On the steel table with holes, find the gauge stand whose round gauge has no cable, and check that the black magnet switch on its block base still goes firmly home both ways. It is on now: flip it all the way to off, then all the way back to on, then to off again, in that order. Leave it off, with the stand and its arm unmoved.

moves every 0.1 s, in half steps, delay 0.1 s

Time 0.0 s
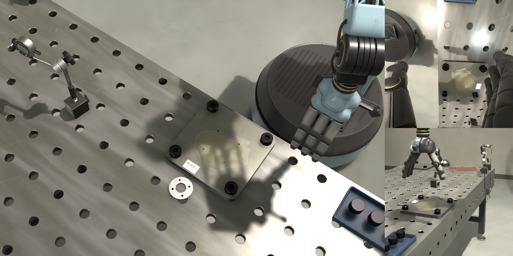C560 R593758402500600500443500418152t500408676i530590678m500590678r470590678e606634503

hold
Ri500503499r500503499
Ri500513494r500513494
Ri500520490r500520490
Ri500528483r500528483
Ri500522485r500522485
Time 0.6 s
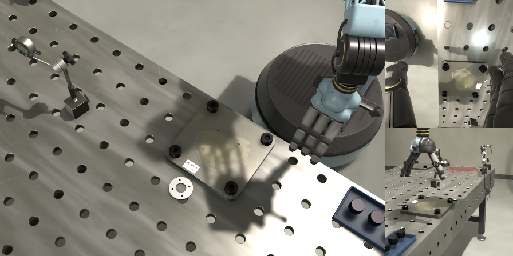C560 R593758402500600500443500418152t500408676i530605671m500590678r470605671e606634503

Ri500512491r500512491
Ri500506495r500506495
Ri500503497r500503497
hold
R492502509499504504500t500504500i500502498m500497500r500502498
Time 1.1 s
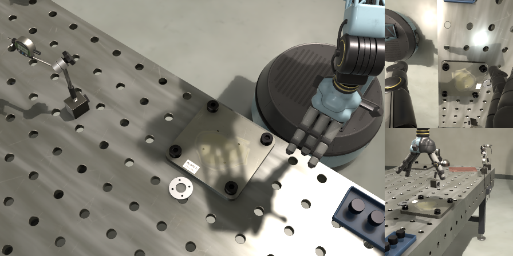C560 R593758402500600500443500418152t500407676i530622660m500590678r470622660e606634503

R478506519499510512500t500507500m500493500
R457512532498516521500t500510500m500490500
R439520544496522524500t500510500m500490500
R426524549491524525500t500510499m500490499
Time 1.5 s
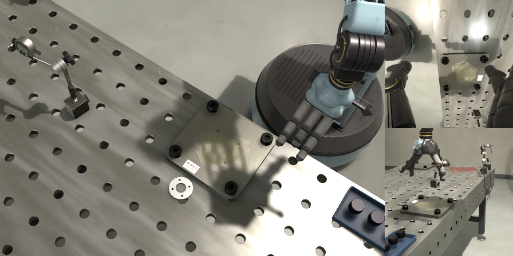C560 R586760406490599500436493423142t500416676i530622660m500581679r470622660e609632504

R417526552485524526500t500508499m500490499
R412528552482524524500t500507500m500489500
R412530552479524520500t500506500m500489500e507484519
R409532550477524516500t500507500m500489500
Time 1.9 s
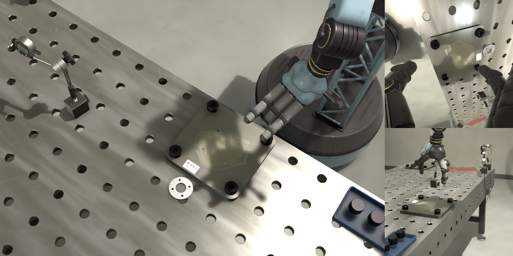C560 R569766417473596493426474438119t500425676i530622660m500568678r470622660e613627508

R404532549472522513500t500507500m500489500
R407532546472520510500t500508500m500489500
R407532546471520507500t500508500m500489500
R403534544469520503500t500509500m500488500
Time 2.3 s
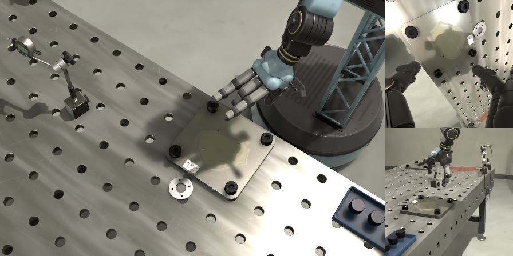C560 R546774427463590478419457459095t500434676i530622660m500553678r470622660e613626510

R402534542467520502500t500509499m500488500
R402534542467518499500t500509499m500488500
R402532538468518498500t500509500m500488500
R398534540467520495500t500509500m500488500
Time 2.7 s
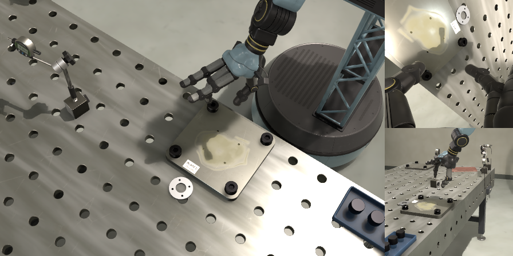C560 R526781435460584464415451481071t500444676i530622660m500539678r470622660e607630507

R398534537467520495500t500510500m500488500e432540500
R401536537468520493500t500511500m500488500e419542513
R400536534468518490500t500512500m500495500e407546527
R398534533469520489500t500512500m500495500
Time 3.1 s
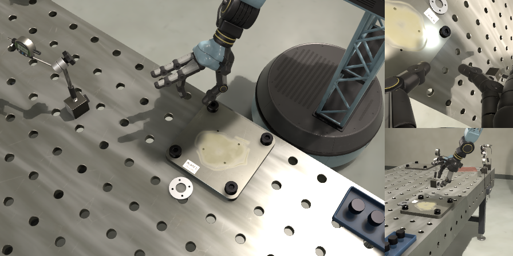C560 R508787442458578454412453502049t500454676i530622660m500527678r470622660e595636509

R401534532470520487500t500512500
R402532531473520487500t500512500
R398532530474520485500t500512500e403558565
R397534527475522483500t500502500m500495499
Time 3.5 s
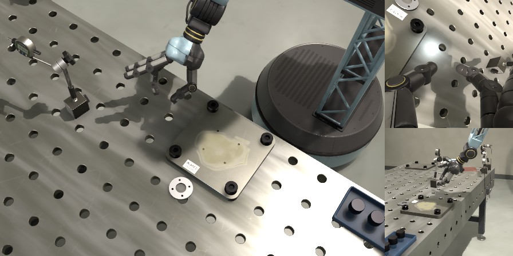C560 R488794448458572445409465523033t500467676i530622660m500524678r470622660e574647519

R398534526478524483500t500507497i500499500m500486495r500499500
R397532527482526483500t500502500i500503497m500501500r500503497
R397532525486528481500t500502500i500503497m500501500r500503497
R397532520491530482500t500506499i500503498m500495499r500503498
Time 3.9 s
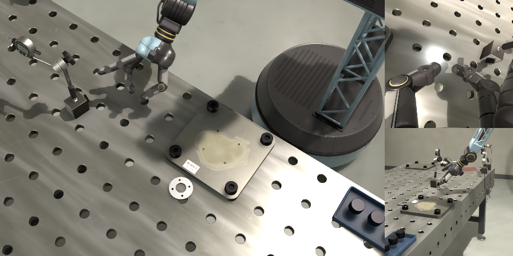C560 R466801453457570443412481543021t500473675i530619662m500518676r470619662e556660534

R396530519497532483500t500501501i500505496m500504502r500505496
R403524515504534486500t500501500m500501500
R410520512512534489500t500499501m500507502
R431514502516530494500i500502498r500502498e488550468
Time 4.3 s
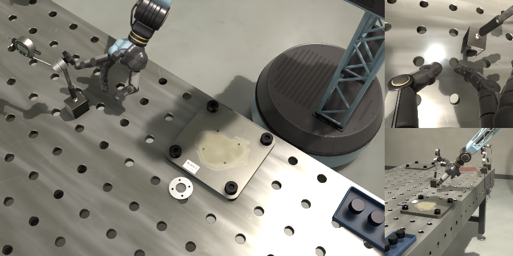C560 R446807457454575454423491563021t500475675i530623659m500520677r470623659e542678550

R454510500517522497500e501530452
R473504501512514501500
Ri500503497r500503497
R498498499502502501500
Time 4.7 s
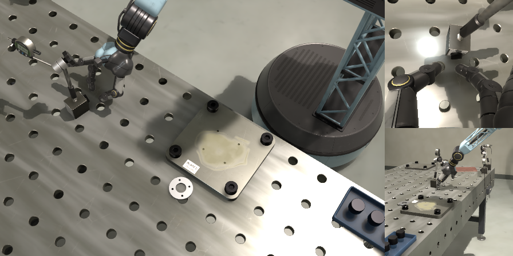C560 R437810458450580468432487572025t500474676i530622659m500523678r470622659e541686545

R499498502
hold
hold
R478514504507502490500e483546510
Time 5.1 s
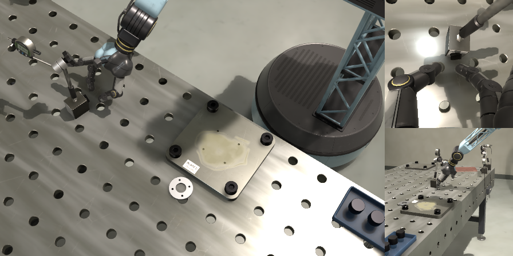C560 R437810458450581468432486572025t500474676i530622659m500523678r470622659e541686543

R458526508511502481500e469592518
R460536502509502479500
R479530488505500489500
R496514481503500495500
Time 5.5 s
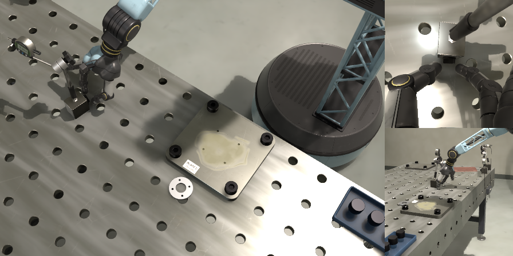C560 R430815458459588474431490572025t500474676i530622659m500523678r470622659e537700545

R503502485
R507496486503502499500
R511492488507500500500
R511490488508500503500
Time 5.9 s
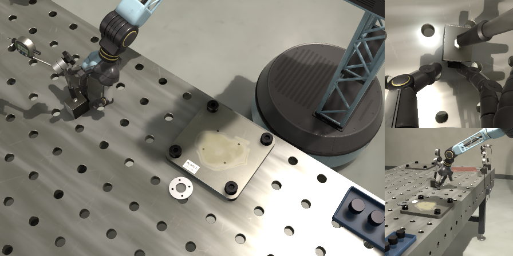C560 R431816455461589476431489572028t500474676i530622659m500526679r470622659e537705541

R507488490506500506500
R507482490507500507500m500494498
R507480490511500509500m500491497
R504476491511500512500m500489496
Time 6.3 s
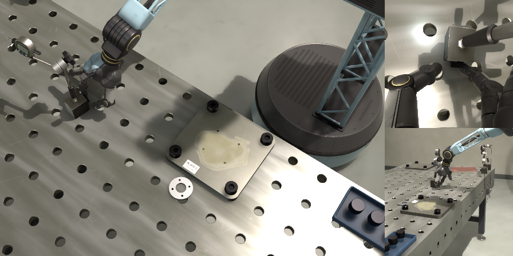C560 R432816454458589481432483571032t500474676i530622659m500530680r470622659e538703537

R503474492511500512500m500488496
R504480493511498512500m500487495
R507490493511498512500m500488496
R506498494508500510500m500489496
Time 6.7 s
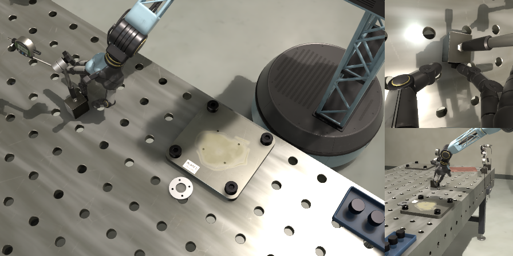C560 R432811453451586487433473569026t500474676i530622659m500524677r470622659e542698531

R505506496504500508500m500492498
R505508496
hold
Rm500492498
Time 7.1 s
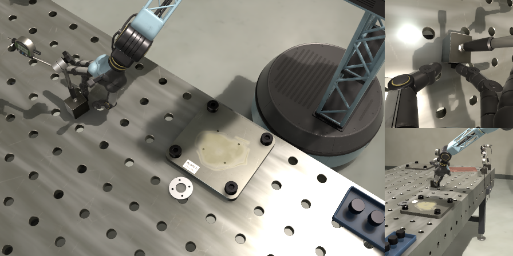C560 R432812453447584490435467568025t500474676i530622659m500523677r470622659e544695526

hold
R504504498m500491498
R506508494500498500500
R511512491502496501500
R514514486m500491498
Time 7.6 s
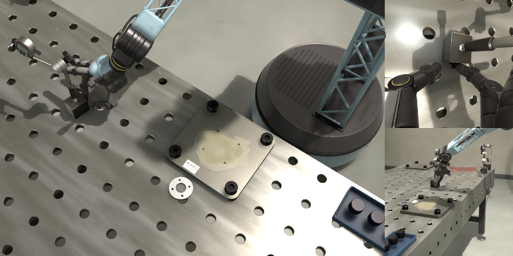C560 R433812453446584490435466568026t500474676i530622659m500524678r470622659e544695526

R514514486m500489498
R512514489
Rm500486497
Rm500486497
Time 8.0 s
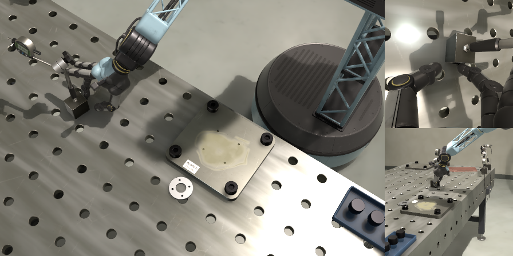C560 R434812451445583490435465567028t500474676i530622659m500526679r470622659e546694523

Rm500487497
Rt500499500m500488497
R501514498t500498500m500490497
R497514501498502499500
Rm500491497
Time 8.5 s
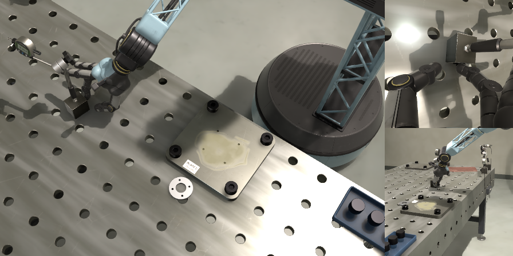C560 R434812451446583491435465567027t500474676i530622659m500524678r470622659e546694523

R500512500
Rm500493498
R503510499m500494499
R504510498m500495499
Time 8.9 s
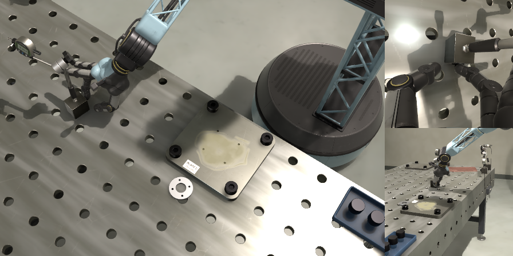C560 R433812451445583491435465568026t500473676i530622659m500522677r470622659e546694523

R504510498m500496500
R504508498
R504508498m500496500
R504508498m500496499
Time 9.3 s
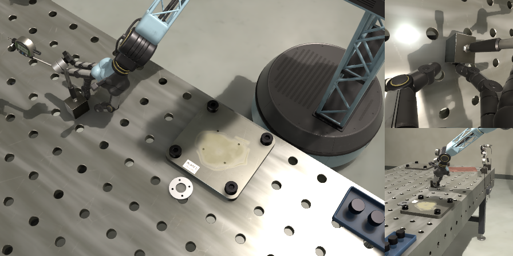C560 R434812451445583491435465568027t500472676i530622659m500523678r470622659e546694523

Rm500496499
R502508497m500496499
Rm500496499
hold
Rm500496500
hold
Rm500496500
hold
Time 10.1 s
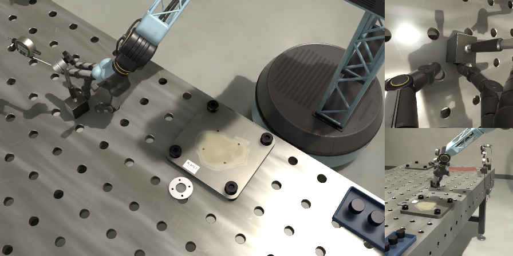C560 R434812451445583491435465568029t500473676i530622659m500525678r470622659e546694523

R501506498
R501504498
R501500498m500496499
R503498499
R503496499
R503492502i500502498m500496499r500502498
R503490507503500502500t500501500m500497499
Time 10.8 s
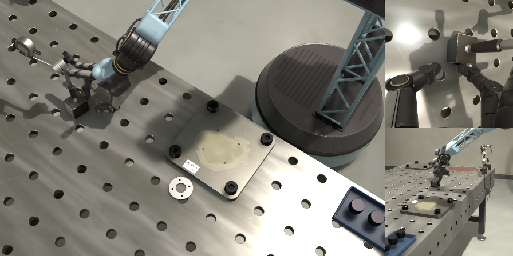C560 R435812450446583491435465568029t500473676i530622659m500525678r470622659e546694523

R502488516507500507500t500504499i500501499m500494498r500501499e507482497
R503494521511498512500t500506499i500498502m500492498r500498502e514478486
R505506525514496514500t500500501i500499500m500502501r500499500e526478465
R504516522516494516500t500502501i500504496m500501502r500504496e528490451
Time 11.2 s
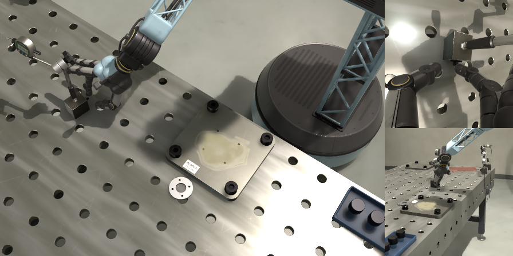C560 R435810453442581494436459566021t500475675i530621661m500519677r470621661e548690522

R498520518516496516500t500504501m500499502e523504458
R491518518517496514500e518516459
R489516512518496512500t500506500m500495500e518522459
R491512506514498512500t500504499i500504496m500494498r500504496e513522466
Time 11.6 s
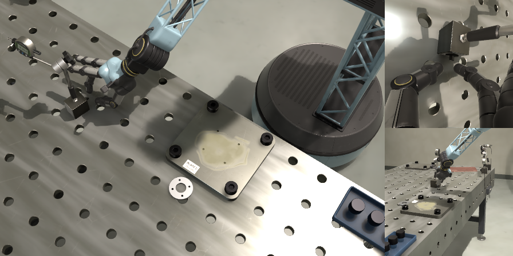C560 R434814458434575500439446558017t500478676i530620661m500519679r470620661e552690513

R493508503509500508500t500506498i500502498m500491497r500502498
R493502500506500506500t500504498m500494497
Rt500501500m500500499
R498502499t500497501i500503497m500506502r500506495
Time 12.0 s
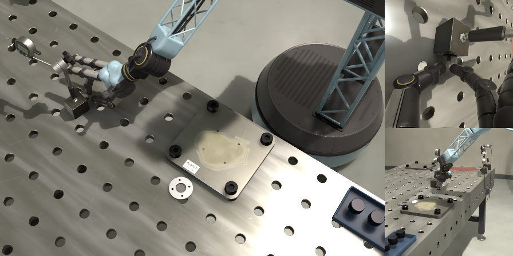C560 R432815458430571505442438553003t500484675i530618663m500511676r470618663e554694508

Rt500496501i500503497m500507502r500507494
Ri500503497m500505502r500505496
Rr500503497
Ri500505495
